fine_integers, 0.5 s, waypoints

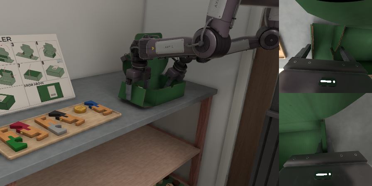R 478 -124 22, 44 -1 -90, -3 -100 0, 9. L 460 135 42, 5 -7 -100, -3 -100 7, 100. Base. Camera -249 976 422, 60 -73 -32, -75 -66 8
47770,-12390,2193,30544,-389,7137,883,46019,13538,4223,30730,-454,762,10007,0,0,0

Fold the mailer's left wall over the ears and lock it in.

47606,-12360,1577,30496,-372,7279,17,46064,13900,3204,30760,-384,588,10000,-2,9,1
